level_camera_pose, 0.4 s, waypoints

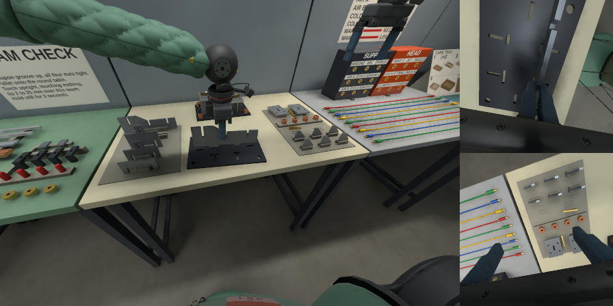R 432 99 574, 0 100 0, -99 0 -16, 110. L -26 298 421, -1 100 0, 12 0 -99, 6. Camera 389, 0 67 74, 100 0 0
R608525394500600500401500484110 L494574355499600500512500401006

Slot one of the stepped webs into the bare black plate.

R608525393500600500401500485110 L493582355499600500512500401000
